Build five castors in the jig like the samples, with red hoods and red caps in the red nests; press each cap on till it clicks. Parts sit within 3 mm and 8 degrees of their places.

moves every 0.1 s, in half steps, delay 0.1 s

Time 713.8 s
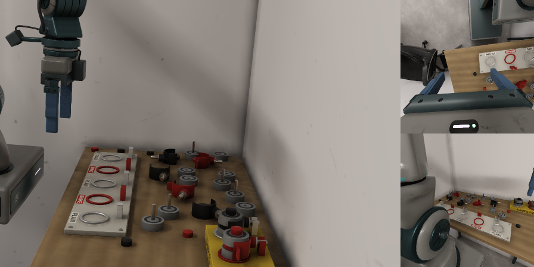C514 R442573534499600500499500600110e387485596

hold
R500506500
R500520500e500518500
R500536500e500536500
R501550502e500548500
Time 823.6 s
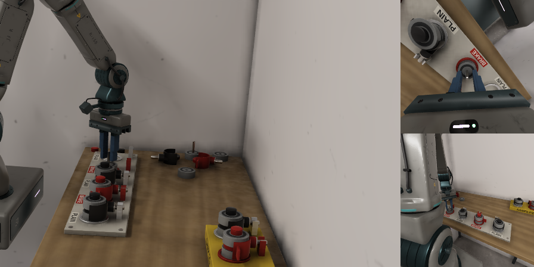C514 R452625654500600501418500557024e405504613

R499454498
R503422501
R508402504
R517392511500502500500
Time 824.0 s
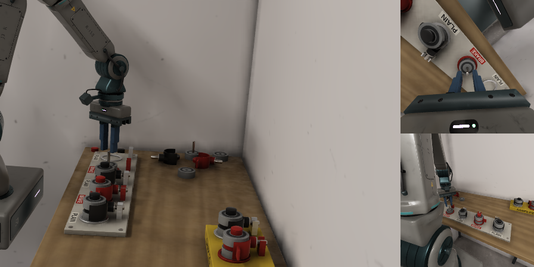C514 R452617654500600501418500557024e399502611

R528398520500508500492
R556442538501526502500
R582490552501544502500
R596528562501558502500
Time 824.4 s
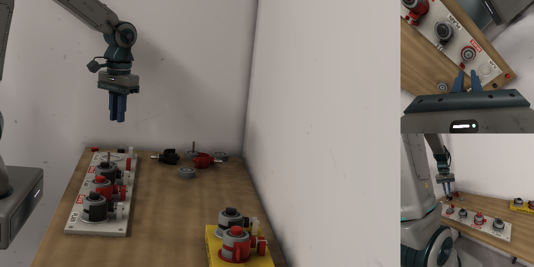C514 R458598658500600501422499563016e394501610

R596538564500566500500
R594540563500568500500
R596540564500570500500
R596542564502568499500
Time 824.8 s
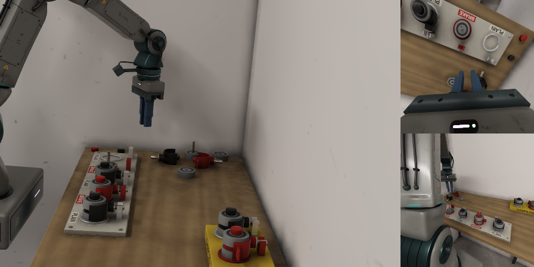C514 R478604670499600500456499590016e416508619

R594542565502568499500
R594542565502568499500
R594540565500568500500
R591538559499560498500
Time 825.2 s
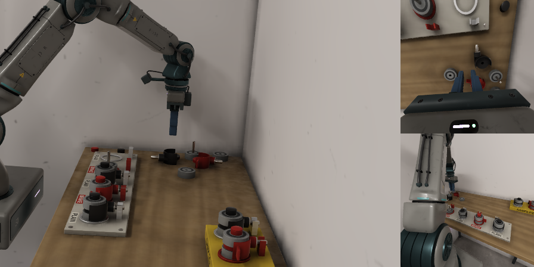C514 R497612683499600500502500600016e433521631

R582536554501548497500
R563528542501530497500
R544520529502514499500
R520510516
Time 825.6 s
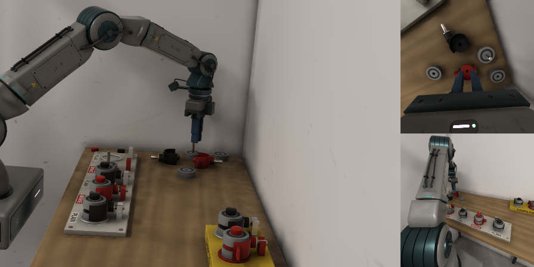C514 R513619693500600500536500593016e445537643

hold
R500498500
hold
hold
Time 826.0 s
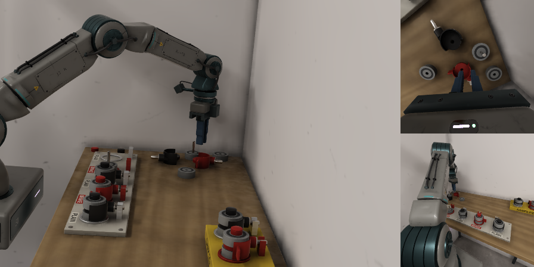C514 R516620695500600500537500593016e447540645

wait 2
R508512504
R513526508
R513540508
R510544505
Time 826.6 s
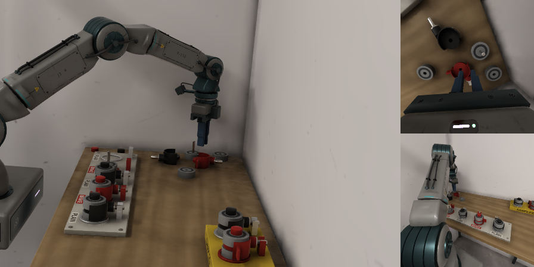C514 R517623696500600500537500593016e448543645

R505538502
R503526501
R500512500
hold
